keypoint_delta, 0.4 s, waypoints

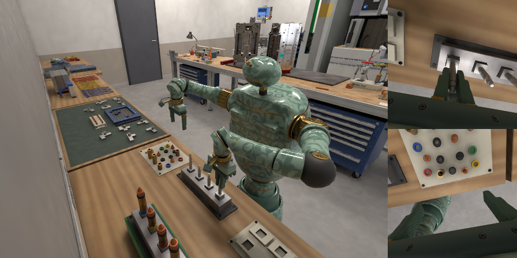R -99 516 1010, 0 100 0, -58 0 82, 110. L 91 583 607, 0 100 0, -58 0 82, 13. Base. Camera 700, -1 48 88, 100 2 0

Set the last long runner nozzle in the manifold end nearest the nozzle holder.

R500500500 L501509500487500518511500483
